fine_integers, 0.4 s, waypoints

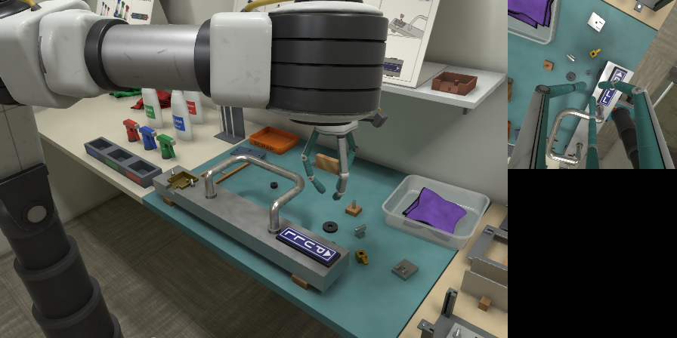R 464 -399 182, 0 0 -100, -99 16 0, 28, tips 0 -20 200, 18 10 199, -18 10 200. Base. Camera -146 -763 672, 61 59 -52, 66 -75 -8
46408,-39910,18169,-20353,23925,37,2792,0,-2013,19950,1752,1014,19920,-1785,1050,19959,0,0,0

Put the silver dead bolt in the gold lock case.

48203,-50429,13538,-20614,23713,-151,2829,0,-2036,20011,1777,1039,19929,-1795,1063,19944,-61,-45,0
